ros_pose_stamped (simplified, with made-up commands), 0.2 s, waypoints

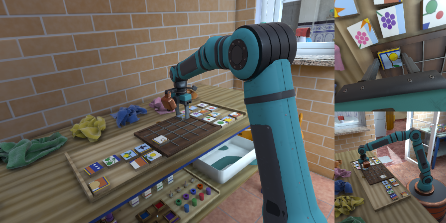R 771 -202 43, 0 0 -100, -100 -8 0, 63. Camera -20 380 457, 79 -49 -37, -55 -83 -9
pose: {position: {x: 0.7706, y: -0.2022, z: 0.0428}, orientation: {x: 0.736, y: -0.677, z: -0.001, w: 0.000}}
gripper: {position: 0.0632}

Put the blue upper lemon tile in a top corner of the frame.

pose: {position: {x: 0.7704, y: -0.2021, z: 0.0423}, orientation: {x: 0.736, y: -0.677, z: -0.003, w: 0.000}}
gripper: {position: 0.0682}
